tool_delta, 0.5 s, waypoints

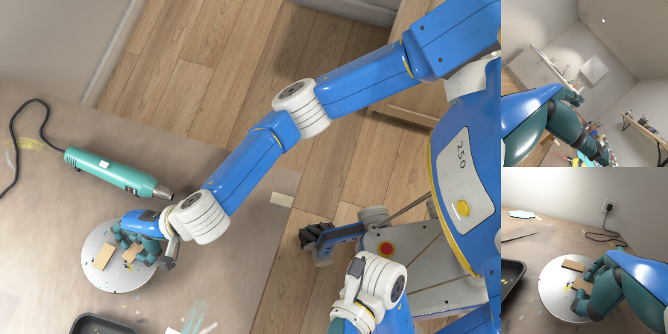R -223 1192 331, -27 89 -36, -80 0 60, 10, tips 19 29 106, 18 64 108, 6 44 64. L 37 886 62, -94 -10 -31, -32 10 94, 96, tips 15 12 123, 21 -106 124, 4 -106 125. Base. Camera 1239, 0 92 39, 100 0 0

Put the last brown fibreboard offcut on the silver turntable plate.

R500500500500500500503t500496500i500503500m500501500 L500500500 B500500500
